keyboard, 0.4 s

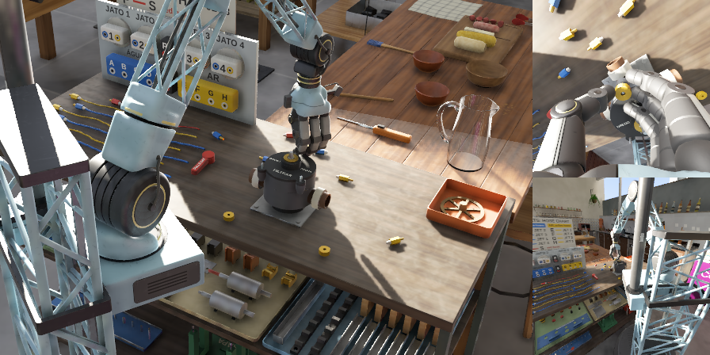R 138 1039 1708, 0 100 0, 44 0 -90, 23, tips 0 -21 176, 30 15 176, 0 25 179, -30 16 177. Base. Camera 2010, 2 56 83, 100 -4 0

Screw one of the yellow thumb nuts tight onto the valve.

> e1 z6 thumb 0 -7 1 index 0 4 0 middle 0 8 1 ring 0 4 1
